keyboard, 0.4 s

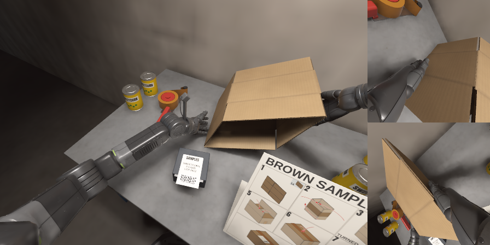R 346 343 388, -85 33 42, 46 85 27, 21, tips 56 104 75, 26 141 101, -2 139 115, -19 143 100, -40 123 85. L 139 535 449, 97 23 -3, 13 -64 -76, 30, tips 55 -104 74, 27 -144 97, 4 -153 102, -21 -133 108, -37 -109 97. Base. Head 5 47. Camera 626, 0 76 66, 100 1 0

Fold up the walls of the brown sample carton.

R> a60 f7 w18 z5 thumb 1 0 1 middle 2 9 -7 ring 0 1 -1 L> a7 r10 w1 k4 l12 x1 ring 0 -6 -5 little -2 -10 -9
